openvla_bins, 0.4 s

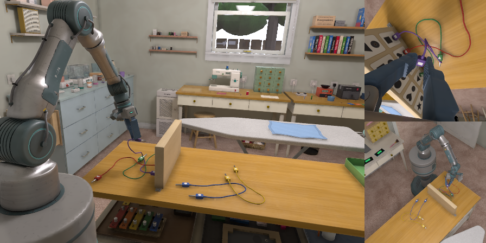R -222 74 1188, 28 93 23, -52 -5 85, 19. Base. Camera 1382, 4 -95 -30

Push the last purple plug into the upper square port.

153 141 116 160 212 123 1 128 128 128
